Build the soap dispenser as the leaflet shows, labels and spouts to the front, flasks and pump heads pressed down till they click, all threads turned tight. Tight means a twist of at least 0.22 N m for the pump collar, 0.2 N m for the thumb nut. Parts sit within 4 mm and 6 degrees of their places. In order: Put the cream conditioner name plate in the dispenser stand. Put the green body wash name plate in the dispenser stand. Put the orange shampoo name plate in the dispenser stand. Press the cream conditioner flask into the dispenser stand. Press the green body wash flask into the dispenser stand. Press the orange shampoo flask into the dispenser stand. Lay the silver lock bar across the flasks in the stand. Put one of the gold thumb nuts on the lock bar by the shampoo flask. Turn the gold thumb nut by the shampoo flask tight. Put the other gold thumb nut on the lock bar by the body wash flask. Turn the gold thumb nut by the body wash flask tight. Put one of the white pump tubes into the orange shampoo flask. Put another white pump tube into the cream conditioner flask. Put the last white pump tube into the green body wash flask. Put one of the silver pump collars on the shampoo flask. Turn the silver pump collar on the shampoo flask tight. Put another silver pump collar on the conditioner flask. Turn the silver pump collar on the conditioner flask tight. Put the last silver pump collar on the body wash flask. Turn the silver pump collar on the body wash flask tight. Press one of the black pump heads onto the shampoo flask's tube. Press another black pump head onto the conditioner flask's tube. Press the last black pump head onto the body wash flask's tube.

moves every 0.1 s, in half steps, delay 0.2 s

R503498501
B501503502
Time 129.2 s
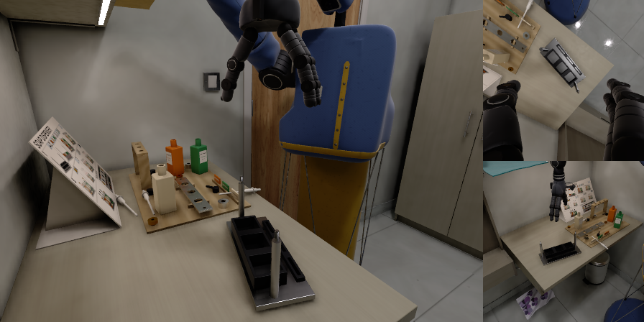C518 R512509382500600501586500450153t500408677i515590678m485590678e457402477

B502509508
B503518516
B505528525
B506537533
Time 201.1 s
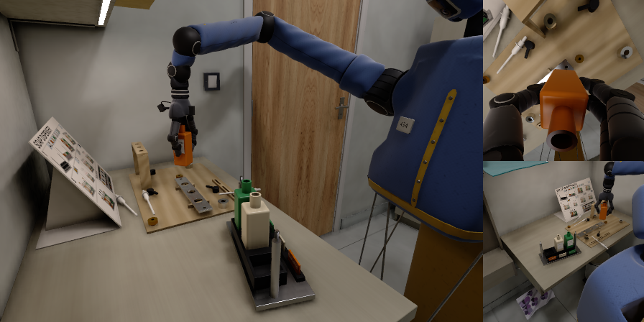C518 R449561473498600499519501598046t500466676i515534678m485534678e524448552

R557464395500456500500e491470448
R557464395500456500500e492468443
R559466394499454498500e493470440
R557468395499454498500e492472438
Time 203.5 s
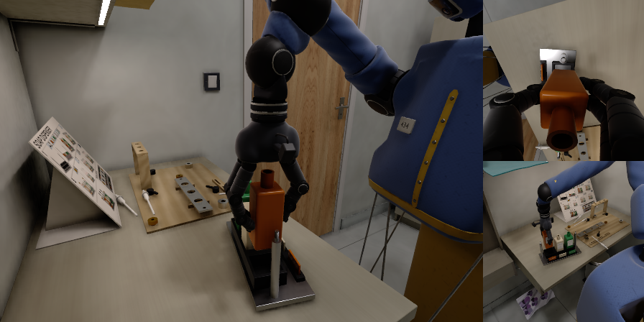C518 R511566360500600501403501477046t500466676i515534678m485534678e520431459

R504518498
R502504499500500500500
R502498499
hold
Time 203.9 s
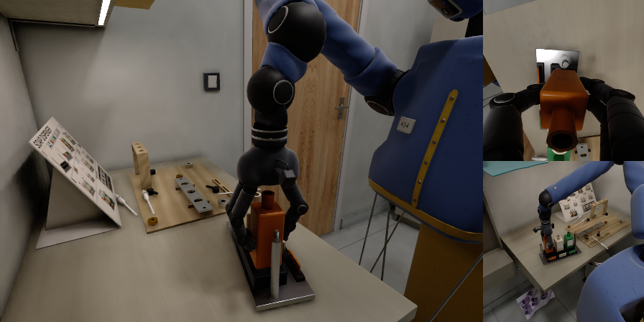C518 R511572360500600500403501477046t500466676i515534678m485534678e518434458

hold
hold
hold
R502498499
R502500499
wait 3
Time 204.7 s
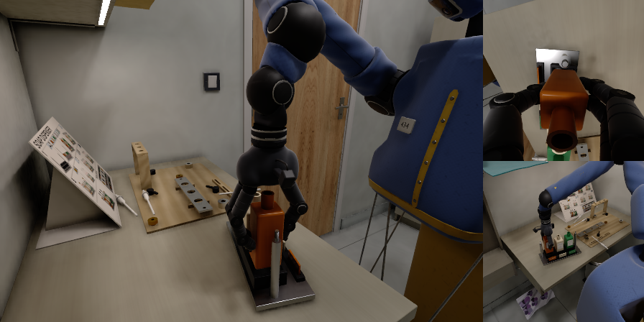C518 R511573360501600500403501477046t500466676i515534678m485534678e517435458

hold
R504502500501498497500
R504506500
R502508499
R502508499
R502508499
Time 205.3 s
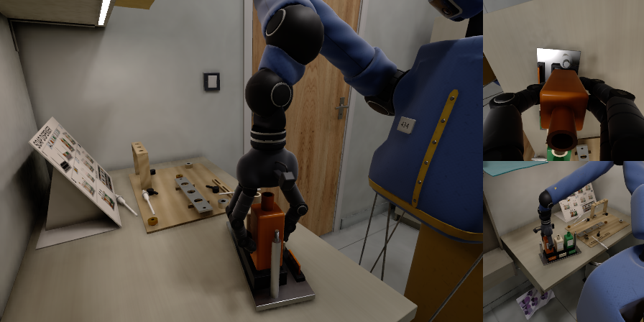C518 R512574360502600501403502476046t500466676i515534678m485534678e517436458

R502510499
R502510499
R504508498
R504508498
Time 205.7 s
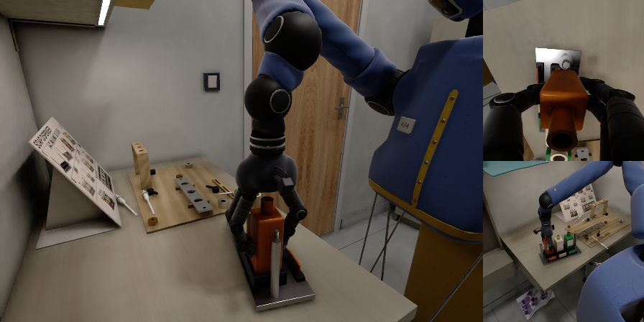C518 R511576360502600501403502476046t500466676i515534678m485534678e516437458

R504510498
R502510499
R501510497
R503510496
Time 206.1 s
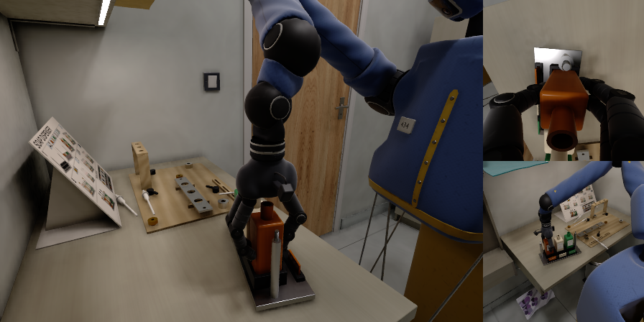C518 R512579360502600501403502476046t500466676i515534678m485534678e515439457

R504508498
R502508499
R502508499
R502508499
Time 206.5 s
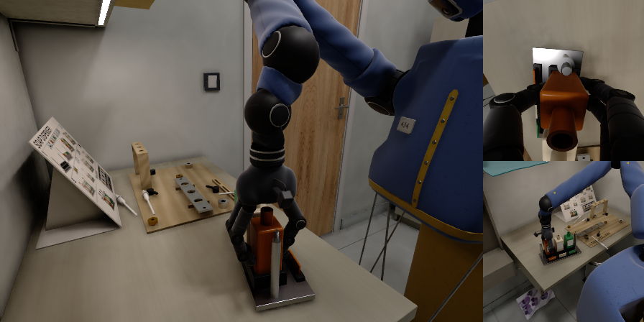C518 R512581360502600501403502476046t500466676i515534678m485534678e514440456

R502512499e498508492
R502518499
R502520499
R502520499
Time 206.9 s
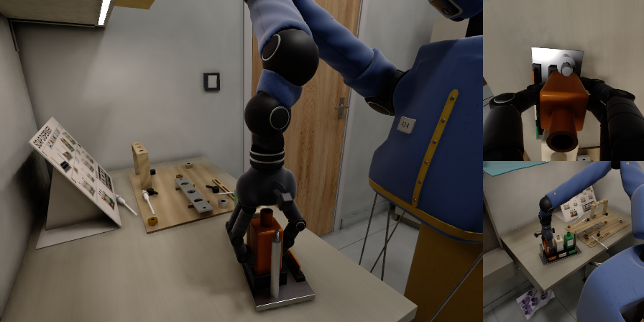C518 R512582360502600501403502476046t500466676i515534678m485534678e514440456

hold
R501514497
R501510497
R502506499
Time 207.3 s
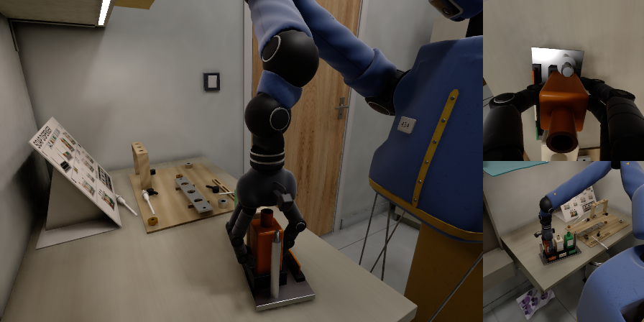C518 R512582360502600501403502476046t500465676i515533678m485533678e514440456

R502500499
R502496499
R501492497
hold
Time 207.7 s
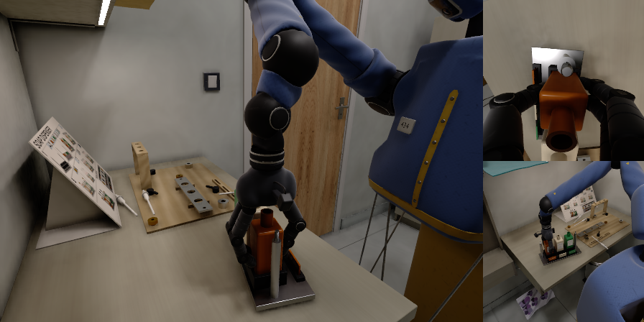C518 R512582360502600501403502476046t500465676i515533678m485533678e515440456

hold
R504494498t500522493i500483495m500483495
Rt500507498i500494499m500494499
R502490499t500499500i500501500m500501500
R502484499t500498500i500502500m500502500
R504472498t500497500i500503500m500503500
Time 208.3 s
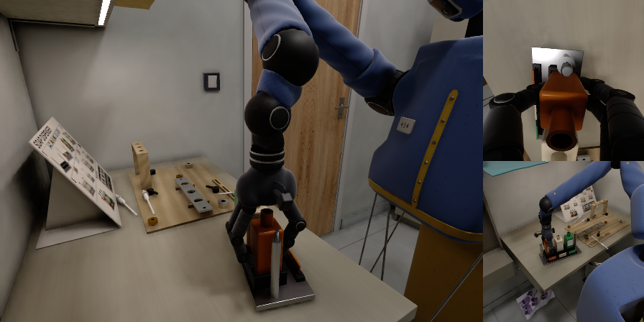C518 R511582360502600501403502476048t500464676i515534679m485534678e515440456

R504460498t500496500i500504500m500504500
R501438497t500493500i500506500m500506500
R499420498502502499500t500495500
R496412509502508499500
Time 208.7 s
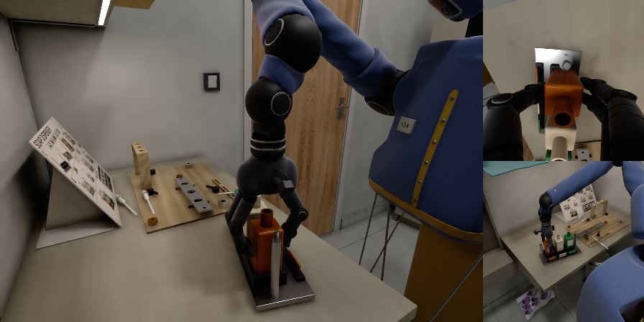C518 R511573360502600500403502476057t500459677i515539678m485538678e517435459

R491418521500518500500
R481434540500536500500
R469450562502552499500
R462468577502564499500e489500576
